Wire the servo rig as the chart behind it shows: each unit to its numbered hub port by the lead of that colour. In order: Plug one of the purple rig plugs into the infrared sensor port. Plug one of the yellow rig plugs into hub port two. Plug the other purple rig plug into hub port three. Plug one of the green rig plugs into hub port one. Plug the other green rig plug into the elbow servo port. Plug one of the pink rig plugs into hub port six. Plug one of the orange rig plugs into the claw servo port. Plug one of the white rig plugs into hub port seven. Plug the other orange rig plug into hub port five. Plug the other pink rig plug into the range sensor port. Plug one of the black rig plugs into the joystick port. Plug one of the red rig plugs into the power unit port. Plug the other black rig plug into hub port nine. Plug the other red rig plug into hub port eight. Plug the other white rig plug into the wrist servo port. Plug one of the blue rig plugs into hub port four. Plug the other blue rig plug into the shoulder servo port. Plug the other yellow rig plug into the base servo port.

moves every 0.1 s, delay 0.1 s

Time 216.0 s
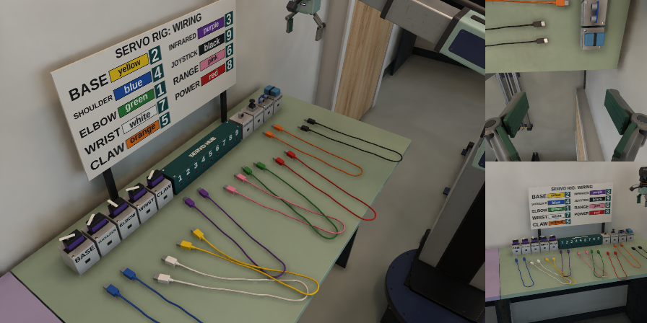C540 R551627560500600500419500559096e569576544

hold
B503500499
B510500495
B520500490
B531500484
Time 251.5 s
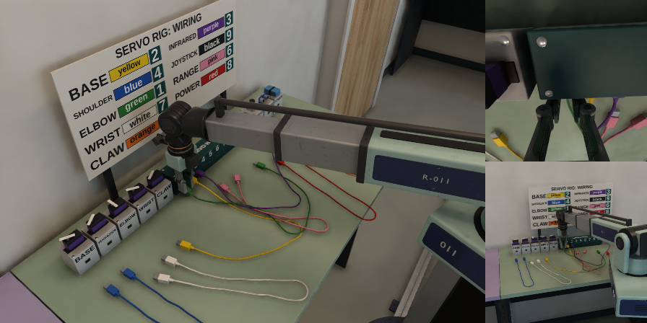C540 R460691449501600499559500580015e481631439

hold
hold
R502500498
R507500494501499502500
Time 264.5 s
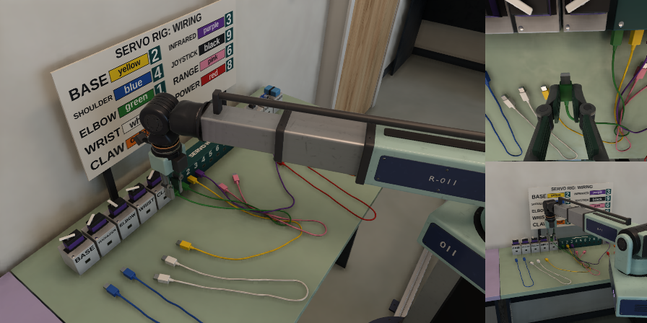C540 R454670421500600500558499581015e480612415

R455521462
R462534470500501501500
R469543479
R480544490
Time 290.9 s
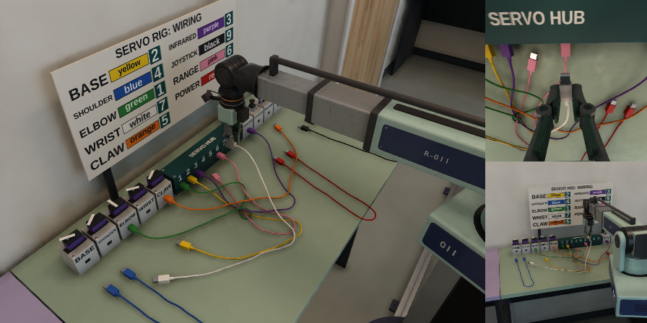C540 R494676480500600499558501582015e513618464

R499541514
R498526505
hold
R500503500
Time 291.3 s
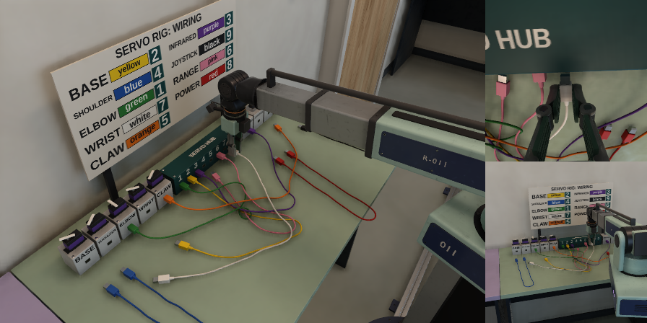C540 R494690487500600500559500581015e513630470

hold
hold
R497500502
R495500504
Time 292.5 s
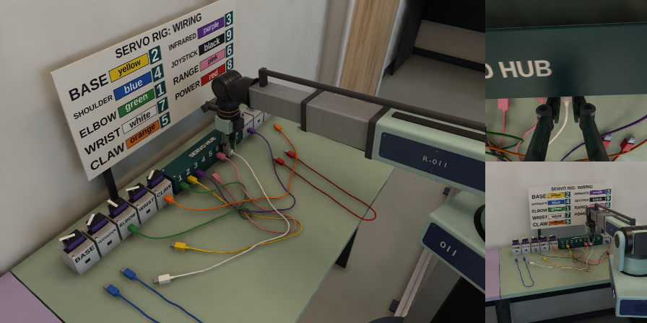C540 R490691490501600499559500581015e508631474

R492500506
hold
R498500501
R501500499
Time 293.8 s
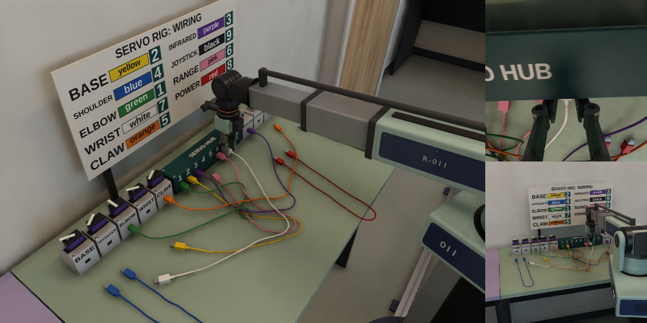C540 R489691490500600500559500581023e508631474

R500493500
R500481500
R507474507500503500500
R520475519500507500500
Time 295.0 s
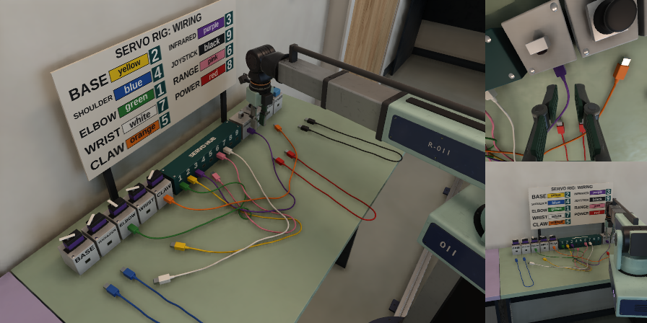C540 R515683516499600500582501557023e529624495

R539502539500513499500
R534502533500510499500
R524501523500507500500
R513501512
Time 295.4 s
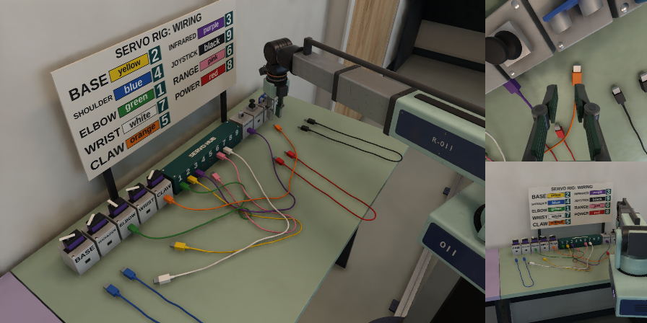C540 R529683529500600499590500544023e541624507

hold
hold
R500500500
hold
R501504499501500500505
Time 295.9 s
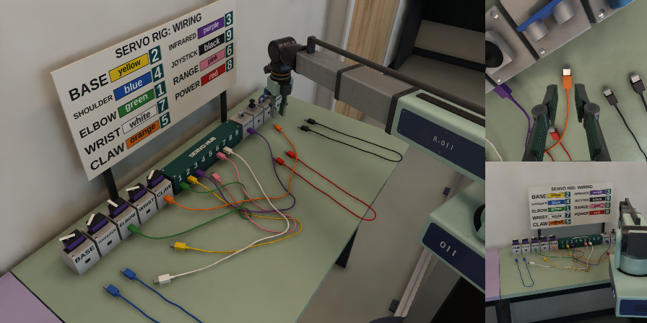C540 R531683531500600500591500542023e544624510

R502513495
R503522493
R503528493
R503527495
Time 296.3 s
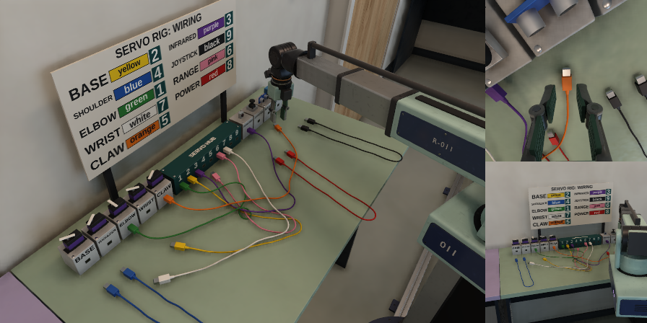C540 R532688529500600500591500542028e545628508

R502523497
R501516498
R500508500
R500503500
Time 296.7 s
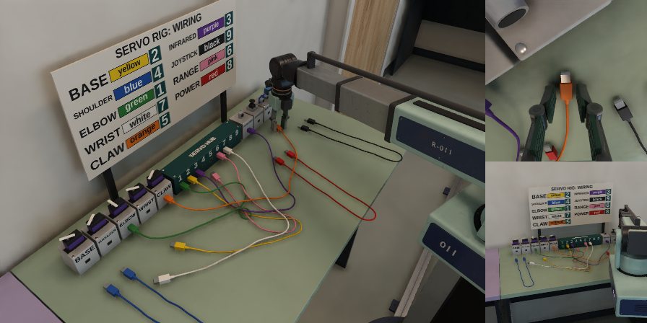C540 R532696528500600500591500542028e545635507

hold
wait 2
R500500500500500500472
hold
hold
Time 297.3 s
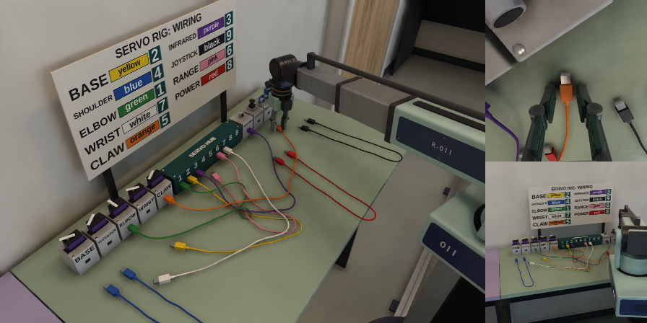C540 R532696528500600500591500542028e545636507

hold
hold
hold
R500492500
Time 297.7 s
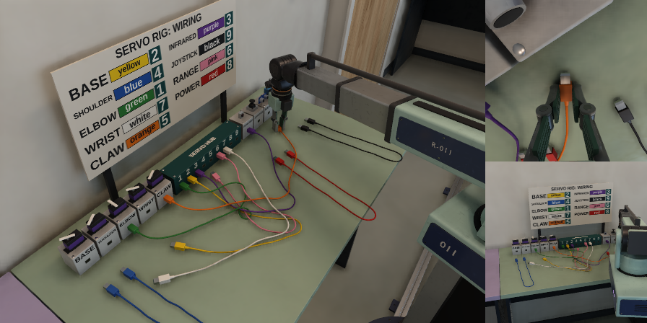C540 R532696528500600500591500542015e545636507

R500479500500499500500
R498463497500497500500
R494451493500495500500
R487448484499493500500
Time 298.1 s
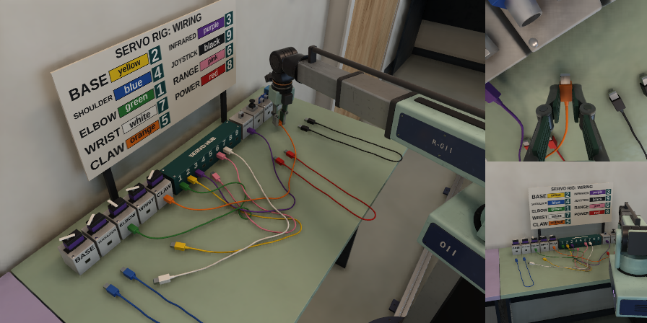C540 R532688528500600500590500544015e545630507

R478453473499491500500
R470466463500490500500
R464481455500490500500
R462492451500490500500
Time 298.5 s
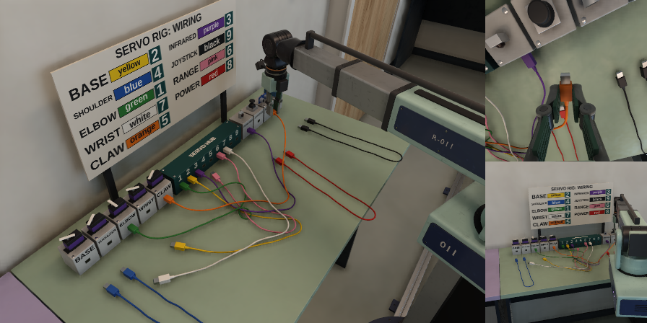C540 R524673518500600500584500554015e540616499

R460498450500490500500
R460500450500489500500
R460500450499489500500
R460500450499489500500
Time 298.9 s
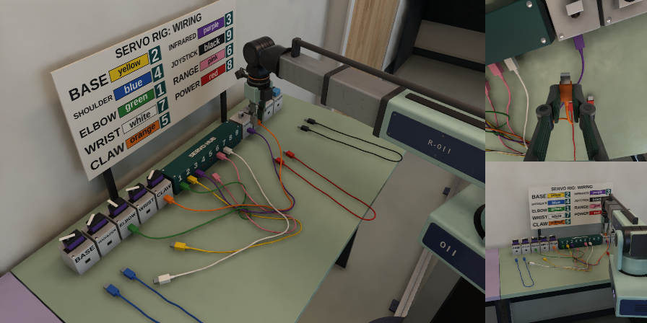C540 R510672501500600501577499564015e528614484

R460500450499490500500
R460504451500490500500
R460511453500490500500
R463523460500491501500
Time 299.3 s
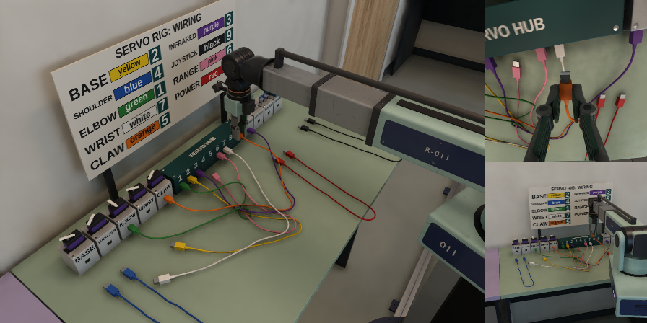C540 R496672483501600500568499573015e516614468

R468537469499491501500
R477543481499493501500
R485542492500495500500
R493531499
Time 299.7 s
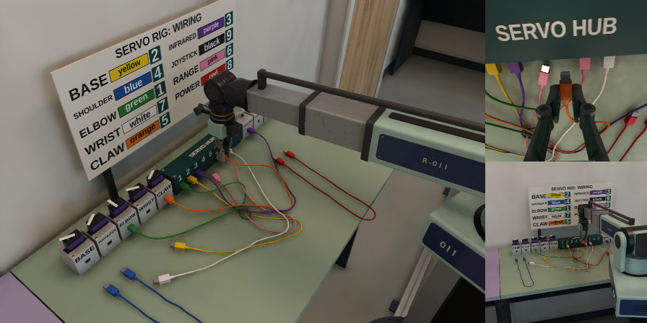C540 R485685473500600500560500580015e506624458

R497517501500499500500
R499506501
hold
hold
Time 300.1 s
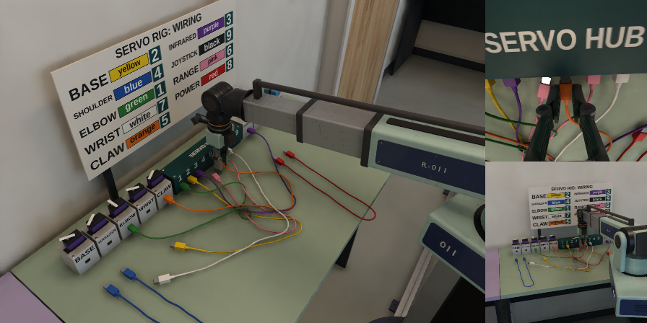C540 R484691473500600500559500581015e504631458

R498500502
R496500504
R494500505
R494500505
R493499505
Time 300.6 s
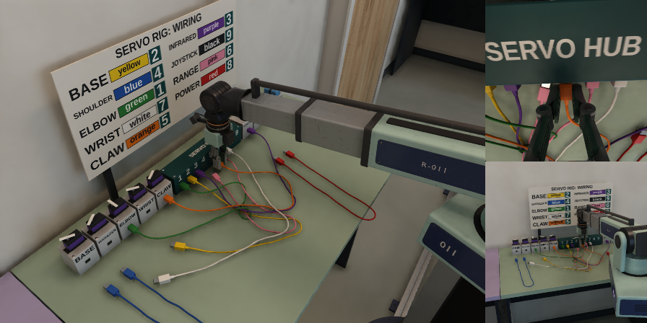C540 R483691474500600500559500581015e503631459

R493499505
R492500506
R491500506
R491500507
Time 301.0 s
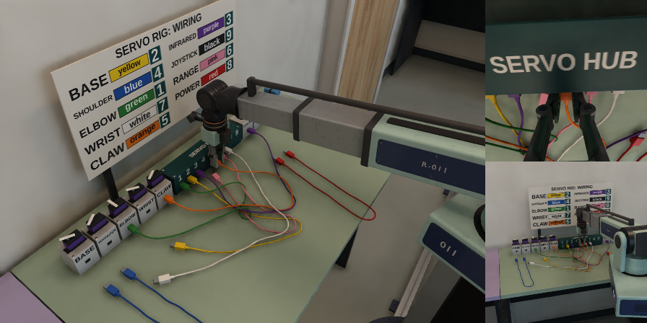C540 R480691476501600500559500581015e500631461

R491500506
R492500506
R495500503
R498500501
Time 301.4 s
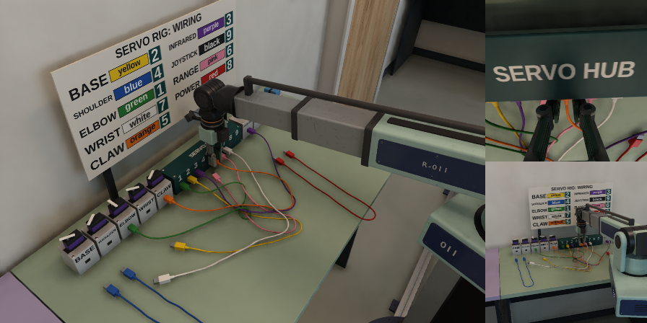C540 R479691477501600499559500581015e498631463

R501500499
hold
R502500499
hold
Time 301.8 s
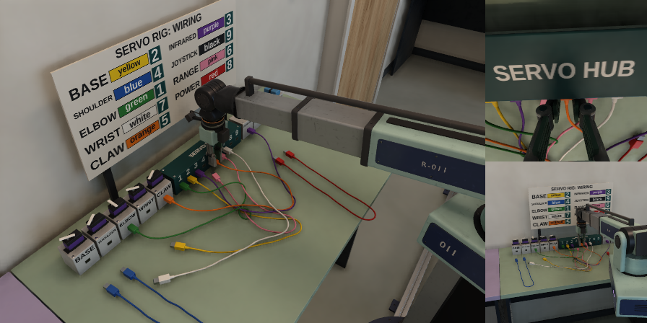C540 R479691477500600500559500581015e499631462

hold
R501500499500500500515
R501500499500500500508
hold
hold
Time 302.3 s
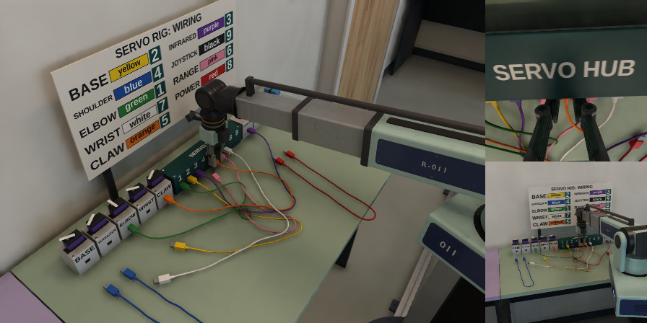C540 R479691476500600500559500581024e500631462

R501494500
R501484499
R500479496500503500500
R499481491500509500500
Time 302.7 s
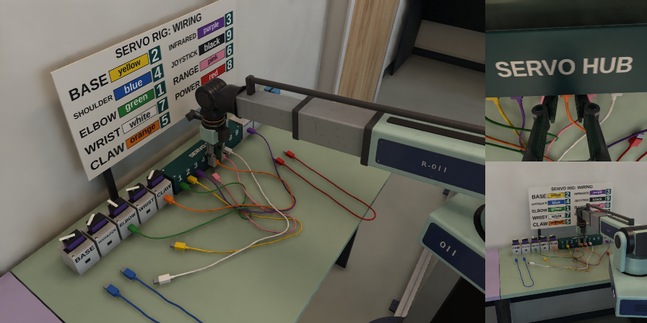C540 R480689476500600500559500581023e500629462

R499488486500515500500
R499493483500518500500
R499497482500518500500
R499499482500518500500
